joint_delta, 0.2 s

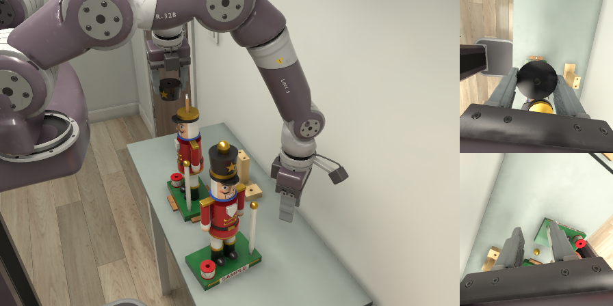R joints 12 57 17 79 0 28 -143, 502 -286 179, -1 0 -100, -75 -66 1, 42. L joints -26 19 25 112 -24 31 -49, 365 92 321, 3 22 -98, 99 -10 1, 57. Torso joints 927. Base. Camera 116 -797 780, 34 73 -59, 91 -42 1

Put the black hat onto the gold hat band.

R499499501502497497504500 L446471448499530552330496 B500500500
